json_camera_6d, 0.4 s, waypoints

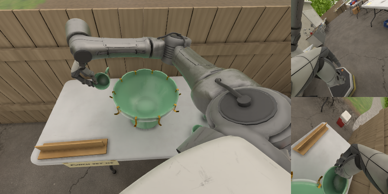R -243 -66 619, 37 48 80, -93 24 28, 0, tips 17 41 134, 25 56 135, 7 58 134, -11 47 60. L -499 173 335, 0 63 77, -28 -74 61, 21, tips 14 -25 134, 16 -76 135, 7 -47 80, -11 -43 71. Base. Head -38 50. Camera 723, 0 -64 -77
{"right": {"position": [-0.243, -0.066, 0.619], "rotation": [0.050, 0.844, -0.534, -0.929, 0.235, 0.284], "gripper": 0.000, "thumb": [0.017, 0.041, 0.134], "index": [0.025, 0.056, 0.135], "middle": [0.007, 0.058, 0.134], "ring": [-0.011, 0.047, 0.060]}, "left": {"position": [-0.499, 0.173, 0.335], "rotation": [-0.961, 0.212, -0.179, -0.277, -0.744, 0.608], "gripper": 0.021, "thumb": [0.014, -0.025, 0.134], "index": [0.016, -0.076, 0.135], "middle": [0.007, -0.047, 0.080], "ring": [-0.011, -0.043, 0.071]}, "base": [0.000, 0.000, 0.000], "head": [-0.657, 0.878]}

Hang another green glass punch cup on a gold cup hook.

{"right": {"position": [-0.274, 0.012, 0.674], "rotation": [0.320, 0.888, -0.331, -0.802, 0.439, 0.405], "gripper": 0.000, "thumb": [0.015, 0.058, 0.128], "index": [0.023, 0.047, 0.132], "middle": [0.006, 0.051, 0.131], "ring": [-0.011, 0.047, 0.060]}, "left": {"position": [-0.499, 0.174, 0.335], "rotation": [-0.961, 0.212, -0.179, -0.278, -0.744, 0.608], "gripper": 0.020, "thumb": [0.015, -0.024, 0.134], "index": [0.016, -0.076, 0.135], "middle": [0.007, -0.047, 0.080], "ring": [-0.011, -0.044, 0.071]}, "base": [0.000, 0.000, 0.000], "head": [-0.657, 0.878]}
